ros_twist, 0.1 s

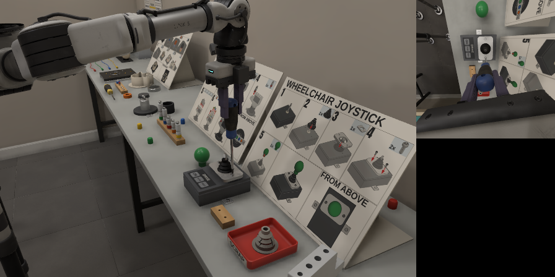R 654 -363 235, 0 1 -100, 100 4 0, 31. Base. Camera 172 -988 541, 50 75 -43, 82 -57 -4

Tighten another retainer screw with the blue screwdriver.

twist: {linear: {x: 0.000, y: -0.001, z: 0.000}, angular: {x: 0.05, y: 0.01, z: 2.02}}
gripper: {position: 0.022}
cmd_vel: {linear: {x: 0.000, y: 0.000}, angular: {z: 0.00}}
